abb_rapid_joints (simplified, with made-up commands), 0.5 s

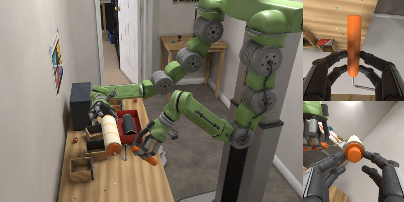R joints 2 30 10 52 124 -106 -6, 627 38 318, 7 100 1, 74 -6 67, 40, tips 18 -28 147, 18 28 147, -18 27 146, -18 -27 146. L joints -5 -9 17 123 142 114 52, 519 160 240, 61 -5 -79, 9 100 0, 21, tips 18 18 145, 18 -19 146, -18 -19 146, -18 18 146. Torso joints 783. Base. Camera 763 1011 938, -28 -83 -48, -95 31 1
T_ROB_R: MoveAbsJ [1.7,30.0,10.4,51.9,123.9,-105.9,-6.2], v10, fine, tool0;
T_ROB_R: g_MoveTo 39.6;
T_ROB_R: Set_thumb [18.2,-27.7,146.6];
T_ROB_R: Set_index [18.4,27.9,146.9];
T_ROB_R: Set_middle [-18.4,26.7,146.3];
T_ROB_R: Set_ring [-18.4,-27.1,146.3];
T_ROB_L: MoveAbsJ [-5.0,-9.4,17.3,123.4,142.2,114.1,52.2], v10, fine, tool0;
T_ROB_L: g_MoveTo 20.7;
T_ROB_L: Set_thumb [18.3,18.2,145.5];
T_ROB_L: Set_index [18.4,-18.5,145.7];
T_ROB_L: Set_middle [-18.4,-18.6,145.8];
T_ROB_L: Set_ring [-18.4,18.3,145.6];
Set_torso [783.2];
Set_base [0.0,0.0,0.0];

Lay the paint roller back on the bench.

T_ROB_R: MoveAbsJ [1.7,32.4,6.9,56.4,123.7,-105.6,-66.4], v50, fine, tool0;
T_ROB_R: g_MoveTo 39.5;
T_ROB_R: Set_thumb [18.2,-27.6,146.6];
T_ROB_R: Set_index [18.4,28.2,146.9];
T_ROB_R: Set_middle [-18.4,27.0,146.3];
T_ROB_R: Set_ring [-18.4,-26.8,146.3];
T_ROB_L: MoveAbsJ [-5.0,-9.6,17.3,123.7,142.4,113.6,52.5], v10, fine, tool0;
T_ROB_L: g_MoveTo 6.2;
T_ROB_L: Set_thumb [18.2,-4.9,134.5];
T_ROB_L: Set_index [19.4,15.4,127.8];
T_ROB_L: Set_middle [-19.4,17.7,125.5];
T_ROB_L: Set_ring [-17.4,-17.6,124.6];
Set_base [-0.2,0.0,0.0];
